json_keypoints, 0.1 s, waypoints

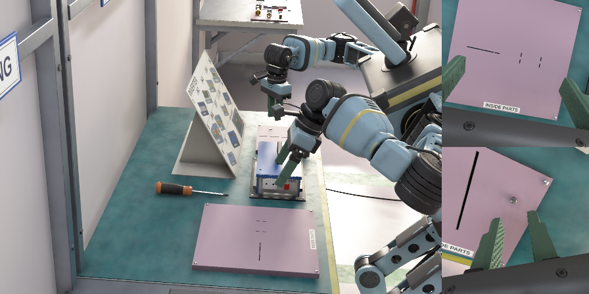R 447 -344 51, 0 0 -100, 60 -80 0, 28. L 435 346 186, 43 0 -90, 0 -100 0, 110. Base. Camera 482 1750 877, 6 -91 -41, -100 -8 3
{"right": {"points": [447.4, -343.5, 170.8, 432.7, -324.4, 50.9, 461.4, -363.1, 50.8]}, "left": {"points": [384.3, 345.4, 294.6, 435.4, 281.1, 185.7, 435.5, 410.8, 186.3]}, "base": [0.0, 0.0, 0.000]}

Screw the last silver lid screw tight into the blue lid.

{"right": {"points": [447.9, -342.5, 168.8, 435.8, -326.9, 48.8, 459.8, -359.2, 48.9]}, "left": {"points": [383.5, 345.3, 294.2, 435.7, 281.0, 185.8, 435.6, 410.8, 186.5]}, "base": [-0.1, -0.1, 0.000]}
